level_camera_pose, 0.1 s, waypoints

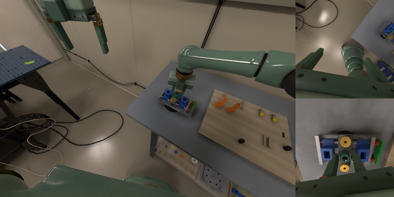R 152 423 366, 0 100 0, 95 0 -32, 34. L -186 157 324, 0 100 0, 98 0 -19, 110. Base. Camera 515, 0 78 62, 100 0 0
R538606341500600500595500468034 L454539331500600500598500481110 B500500500

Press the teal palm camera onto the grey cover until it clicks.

R538605341500600500594500467031 L453539331
